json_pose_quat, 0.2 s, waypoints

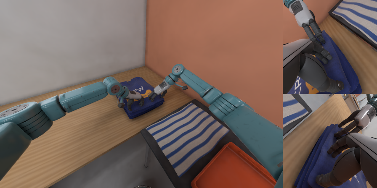R 601 -180 883, 19 8 -98, -28 96 2, 60, tips 15 9 124, 21 84 125, 4 85 125. L 546 -31 883, 0 0 -100, -41 91 0, 60, tips 15 -9 124, 21 -84 125, 4 -84 125. Base. Head -8 42. Camera 164 -12 1334, 74 -10 -67, -14 -99 0
{"right": {"position": [0.601, -0.180, 0.883], "rotation": [0.101, -0.140, 0.985, 0.025], "gripper": 0.060, "thumb": [0.015, 0.009, 0.124], "index": [0.021, 0.084, 0.125], "middle": [0.004, 0.085, 0.125]}, "left": {"position": [0.546, -0.031, 0.883], "rotation": [0.000, 0.210, -0.978, -0.001], "gripper": 0.060, "thumb": [0.015, -0.009, 0.124], "index": [0.021, -0.084, 0.125], "middle": [0.004, -0.084, 0.125]}, "base": [0.000, 0.000, 0.000], "head": [-0.141, 0.735]}

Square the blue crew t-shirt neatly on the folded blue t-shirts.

{"right": {"position": [0.602, -0.180, 0.879], "rotation": [0.101, -0.139, 0.985, 0.026], "gripper": 0.049, "thumb": [0.015, 0.015, 0.124], "index": [0.021, 0.078, 0.125], "middle": [0.004, 0.081, 0.125]}, "left": {"position": [0.546, -0.030, 0.880], "gripper": 0.061, "thumb": [0.014, -0.009, 0.124], "index": [0.021, -0.085, 0.125], "middle": [0.004, -0.085, 0.125]}}
